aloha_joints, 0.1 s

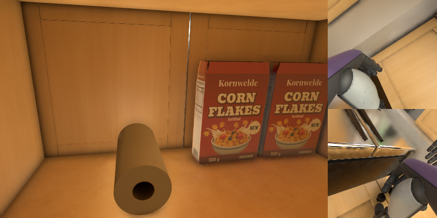R joints 110 11 -69 91 -125 69 115, 865 104 57, 100 -1 0, 0 82 -57, 20, tips 29 49 196, 29 115 198, 11 76 130, -17 70 116, -37 69 104. L joints 105 65 -70 141 -151 91 -10, 705 366 43, 89 -45 6, -45 -89 5, 168, tips 26 18 216, 37 -182 218, 7 -183 219, -22 -184 213, -49 -181 180. Torso joints 783. Camera 1490 -53 310, -94 19 -27, 19 98 2
[1.834, 1.140, -1.227, 2.469, -2.638, 1.594, -0.181, 1.00, 0.026, 0.018, 0.216, 0.037, -0.182, 0.218, 0.007, -0.183, 0.219, -0.022, -0.184, 0.213, -0.049, -0.181, 0.180, 1.916, 0.199, -1.212, 1.580, -2.186, 1.207, 2.011, 0.12, 0.029, 0.049, 0.196, 0.029, 0.115, 0.198, 0.011, 0.076, 0.130, -0.017, 0.070, 0.116, -0.037, 0.069, 0.104, 0.783]

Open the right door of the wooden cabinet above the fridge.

[1.833, 1.141, -1.227, 2.469, -2.638, 1.592, -0.181, 1.00, 0.026, 0.018, 0.216, 0.037, -0.182, 0.218, 0.007, -0.183, 0.219, -0.022, -0.184, 0.213, -0.049, -0.181, 0.180, 1.907, 0.197, -1.212, 1.558, -2.187, 1.186, 1.988, 0.12, 0.029, 0.049, 0.196, 0.029, 0.114, 0.198, 0.011, 0.076, 0.130, -0.017, 0.071, 0.115, -0.037, 0.069, 0.104, 0.784]
